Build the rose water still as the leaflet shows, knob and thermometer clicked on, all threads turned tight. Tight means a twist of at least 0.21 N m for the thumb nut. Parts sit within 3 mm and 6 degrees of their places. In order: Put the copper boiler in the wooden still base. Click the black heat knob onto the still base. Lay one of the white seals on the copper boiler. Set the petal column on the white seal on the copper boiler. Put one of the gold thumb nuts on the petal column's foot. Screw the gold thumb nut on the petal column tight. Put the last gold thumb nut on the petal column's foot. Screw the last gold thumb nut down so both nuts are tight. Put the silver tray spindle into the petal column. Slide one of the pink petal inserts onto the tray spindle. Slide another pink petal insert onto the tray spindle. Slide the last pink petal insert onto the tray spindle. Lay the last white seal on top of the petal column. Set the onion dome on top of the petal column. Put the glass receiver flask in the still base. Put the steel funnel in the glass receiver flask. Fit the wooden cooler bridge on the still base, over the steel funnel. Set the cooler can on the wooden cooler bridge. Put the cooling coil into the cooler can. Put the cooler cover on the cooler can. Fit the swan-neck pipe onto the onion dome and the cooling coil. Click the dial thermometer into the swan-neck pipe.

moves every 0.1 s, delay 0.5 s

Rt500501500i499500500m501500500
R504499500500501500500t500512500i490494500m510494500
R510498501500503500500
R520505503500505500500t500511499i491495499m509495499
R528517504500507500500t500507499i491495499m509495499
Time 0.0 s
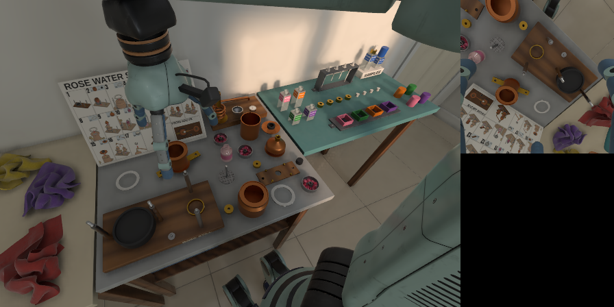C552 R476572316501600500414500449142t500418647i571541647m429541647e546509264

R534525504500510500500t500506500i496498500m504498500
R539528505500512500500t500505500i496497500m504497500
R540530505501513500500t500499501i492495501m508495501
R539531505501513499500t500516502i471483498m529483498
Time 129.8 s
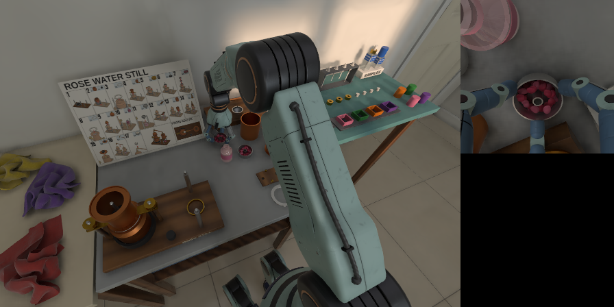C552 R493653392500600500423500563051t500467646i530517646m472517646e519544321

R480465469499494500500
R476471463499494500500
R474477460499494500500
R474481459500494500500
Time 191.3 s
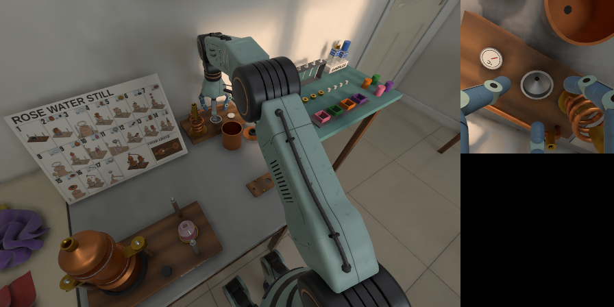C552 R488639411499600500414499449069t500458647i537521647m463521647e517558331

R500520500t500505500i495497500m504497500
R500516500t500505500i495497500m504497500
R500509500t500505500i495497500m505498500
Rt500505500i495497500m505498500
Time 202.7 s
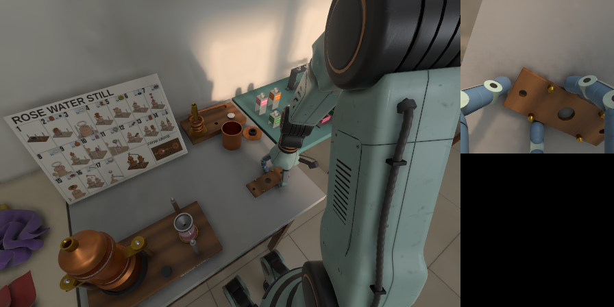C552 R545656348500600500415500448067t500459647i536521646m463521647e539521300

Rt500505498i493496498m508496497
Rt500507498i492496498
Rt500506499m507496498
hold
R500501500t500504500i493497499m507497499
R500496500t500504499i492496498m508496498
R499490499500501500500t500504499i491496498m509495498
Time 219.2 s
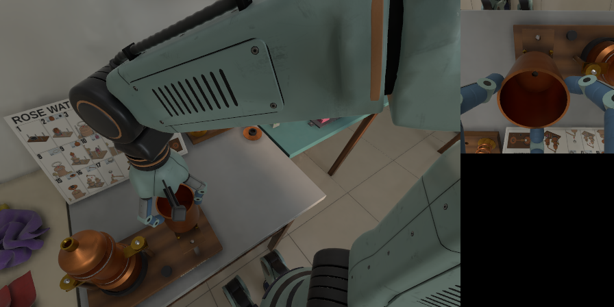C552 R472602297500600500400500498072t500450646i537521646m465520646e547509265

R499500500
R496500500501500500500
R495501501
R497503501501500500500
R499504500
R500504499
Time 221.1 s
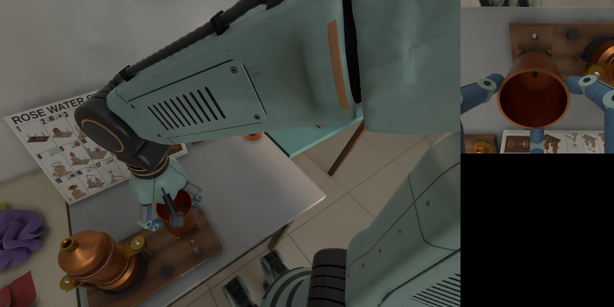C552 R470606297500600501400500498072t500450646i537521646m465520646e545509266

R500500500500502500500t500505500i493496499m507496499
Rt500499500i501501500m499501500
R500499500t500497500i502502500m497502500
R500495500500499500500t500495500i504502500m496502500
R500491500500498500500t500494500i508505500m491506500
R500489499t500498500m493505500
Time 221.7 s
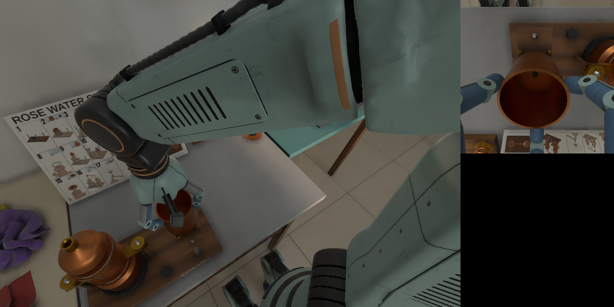C552 R470606297500600501400500499073t500450646i537521646m464520646e545509266

R500490499t500503500i505503500
R500494500i501501500m498501500
hold
hold
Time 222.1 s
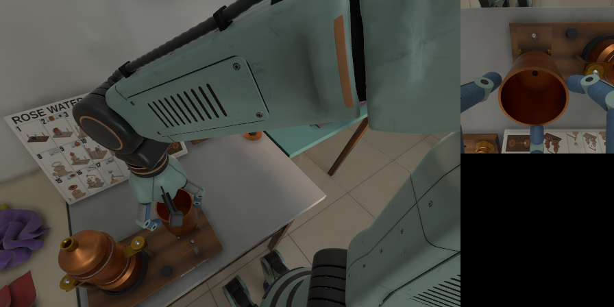C552 R470604297500600501400500498083t500445646i541523646m459523646e545509266

hold
R500492505t500512500i489494500m511494500
R500485512
R500489525t500512500i490494500m510494500
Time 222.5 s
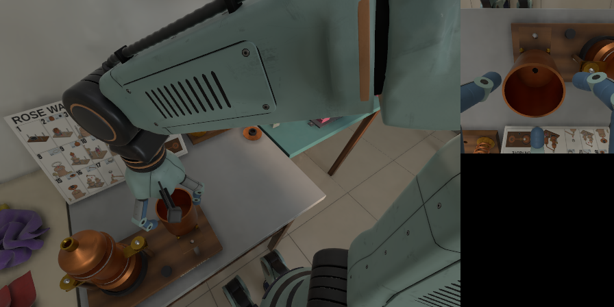C552 R470601297500600501400500498089t500447646i545526646m455526646e546509265

R499497538t500512500i490494500m510494500
R499503548t500512500i490494500m510494500
R499506552t500510500i490494500m510494500
R500507553t500505498i493496498m507496498
R500507553t500502500i497498500m503498500
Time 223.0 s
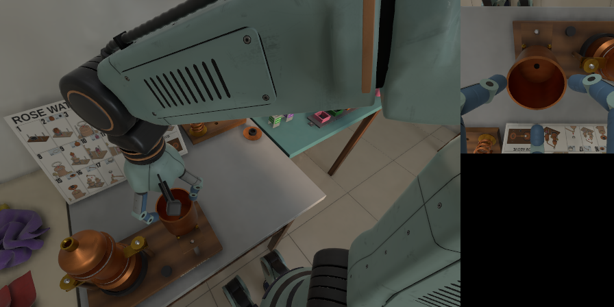C552 R470597301500600501400500498069t500458647i537522646m463522647e545509266

R499507553t500506499i493496498m507496498
R499507553t500514496i485491494m516491494
R499507553t500502499i497498499m504498499
R499506552t500495501i505503502m495503502
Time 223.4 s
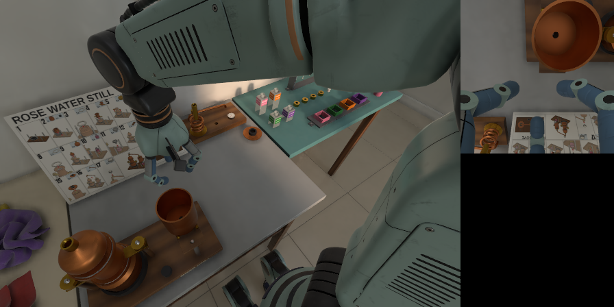C552 R470599321500600500400500498044t500471647i526515646m474515647e535511272

R499507553t500491503
R499507553
R499507553
R499507554
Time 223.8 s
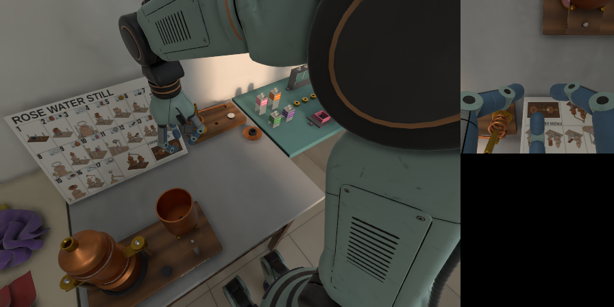C552 R470602344500600500400500498022t500480644i516509643m484509643e526516284

R499507552
R499507552
R499507550
R499508544500500500500
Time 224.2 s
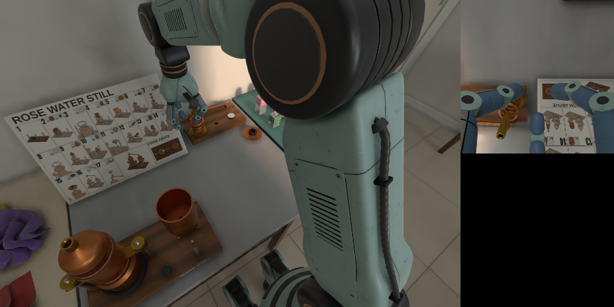C552 R470604367500600500400500498039t500472646i523514646m477514646e518525299

R500510530
R500512515
R500508505
R499503501
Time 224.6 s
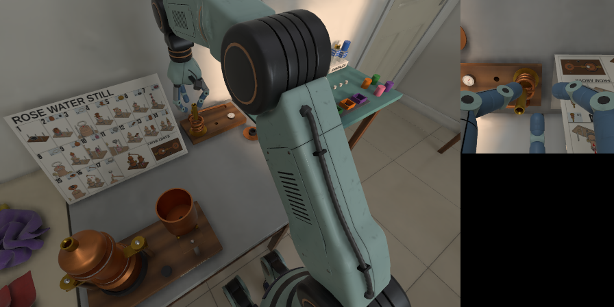C552 R470607387500600500400500498039t500472646i524514646m476514646e514537312

hold
hold
R499510498t500505500i497498500m504498500
R498520497
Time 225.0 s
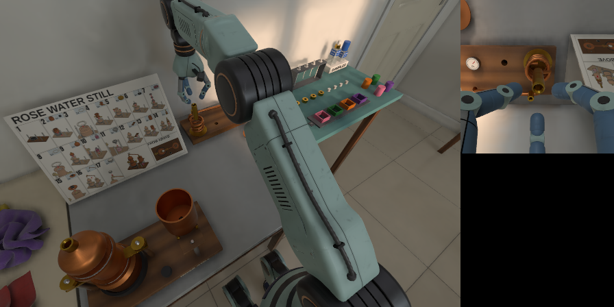C552 R470611400500600499400500498039t500472646i524514646m476514646e511552323

R499522498m504498500
R500519500t500505500i497498500m504498500
R500511500i497498500m504498500
Rt500505500i497498500m504498500
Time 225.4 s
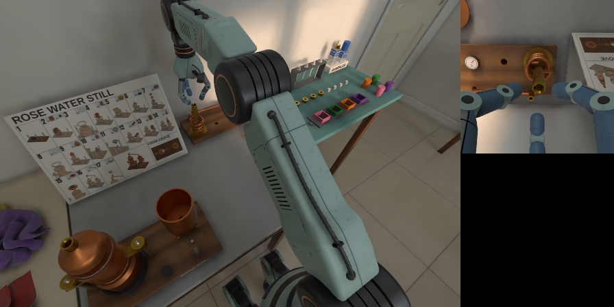C552 R470612401500600500400500498039t500472646i524514646m476514646e511552324

Rt500505500i497498500m504497500
Rt500505500i497498500m504497500
Rt500505500i497498500m504497500
Rt500499500i497498501m499500500
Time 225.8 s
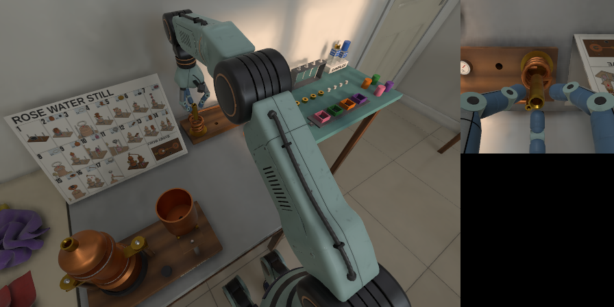C552 R470621400500600500400500498029t500478646i520512646m481511646e510551323

Rt500499500i497498501m499500500
Ri496498500
Ri495497500
Ri495497500
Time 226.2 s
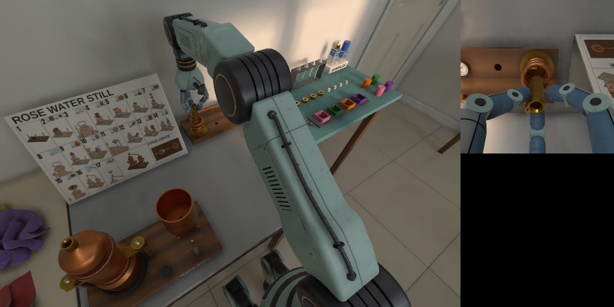C552 R470622400500600500400500498020t500483647i517510646m484509647e510551323

Rt500505498i495498497m505497497
Rt500510496i490494494m511494495
Rt500512494i487492491m515492492
Rt500513493i486490490m516491491
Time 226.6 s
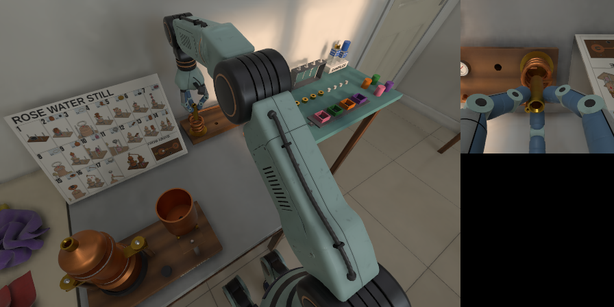C552 R470622400500600500400500498018t500483647i514508647m484509647e510551323

Rt500514493i485490489m516490491
Ri485490490
Rm515490491
R500498500
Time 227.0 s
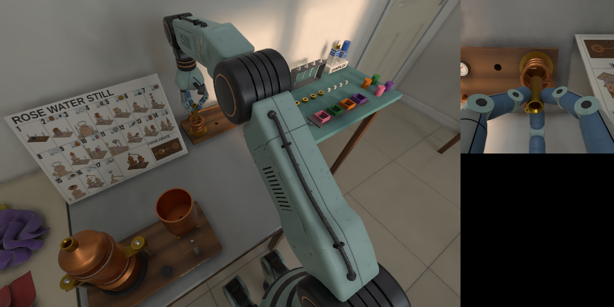C552 R470622400500600500400500498014t500484647i511507647m486508646e510551323

R500494500
R500488500
R500480500
R500472498
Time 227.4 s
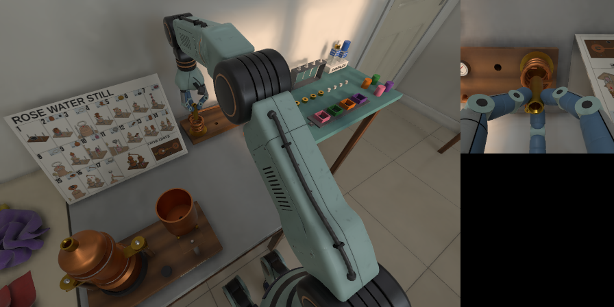C552 R470622400500600500400500498013t500485646i510507646m487508646e510551323

R500463493t500515492i484488488m517488489
R501457487t500517491i482486487m519487488
R501456477t500519490i480485485m521486486
R501459468
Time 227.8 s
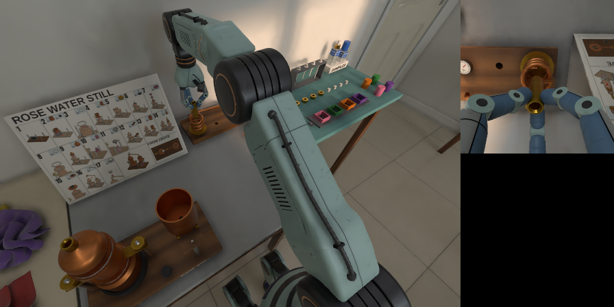C552 R470618400500600500400500498013t500484646i510507646m486508646e510551323

R501466460
R502472455
R502477452
R502480450
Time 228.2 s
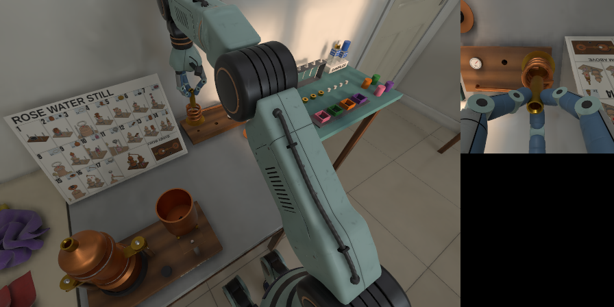C552 R470602396500600500400500498013t500484646i510506646m487508646e511547320

R502482448
R502482448
R502482449
R501481449
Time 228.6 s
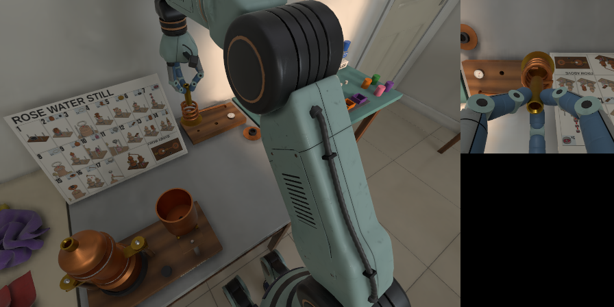C552 R470588378500600501400500498013t500484646i510506646m487508646e516531306

R501481449
R501482449i481484485
R502482450
R502482449
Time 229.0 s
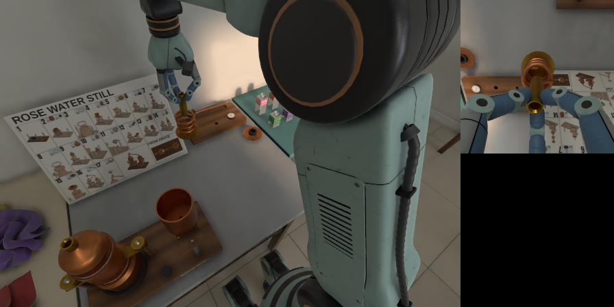C552 R471580356500600501400500498013t500484646i510506646m487508646e523519289

R501482448
R501482449
R501483452
R501486454m519486486
